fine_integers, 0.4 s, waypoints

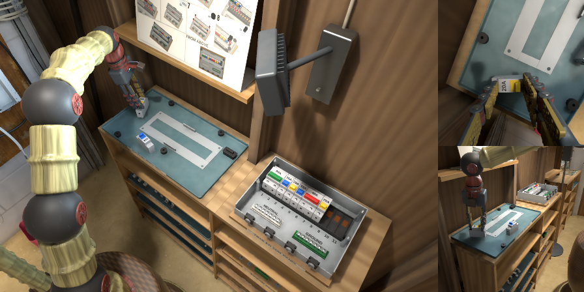R 625 366 85, 14 -11 -98, -92 -39 -9, 43. Base. Camera 65 -386 919, 51 35 -79, 55 -84 -1
62521,36566,8459,25927,-17266,2864,4333,0,0,0

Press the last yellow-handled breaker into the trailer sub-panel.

58736,21984,11736,24991,-18869,3851,3320,0,12,1
